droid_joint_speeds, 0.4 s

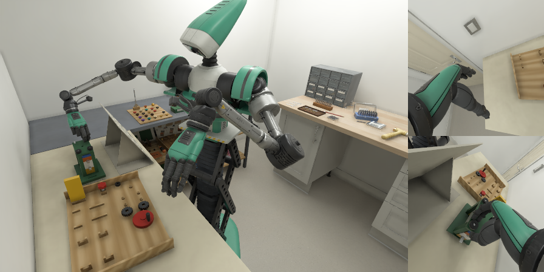R joints 57 90 -77 69 134 -78 -107, 333 -553 1030, 1 -1 -100, 25 97 -1, 32, tips 11 23 124, 24 69 125, 5 72 125, -10 42 59, -22 40 53. L joints 52 45 -27 114 47 -101 36, 495 226 1234, 0 0 -100, -100 0 0, 96, tips 15 12 123, 21 -106 124, 4 -106 125, -13 -107 122, -28 -104 102. Torso joints 417. Base. Camera 874 546 1631, -73 -48 -48, -55 83 2

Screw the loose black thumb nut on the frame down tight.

[0.12, -0.39, 0.12, -0.39, -0.52, -0.73, -0.82, 0.68, 0.003, 0.002, -0.002, -0.001, -0.003, 0.000, 0.001, -0.003, 0.000, 0.000, -0.004, 0.015, 0.001, -0.002, 0.005, 0.00, 0.00, 0.00, 0.01, 0.00, -0.01, 0.01, 0.00, 0.000, 0.000, 0.000, 0.000, 0.000, 0.000, 0.000, 0.000, 0.000, 0.000, 0.000, 0.000, 0.000, 0.000, 0.000, 0.000, 0.000, 0.000, 0.000]
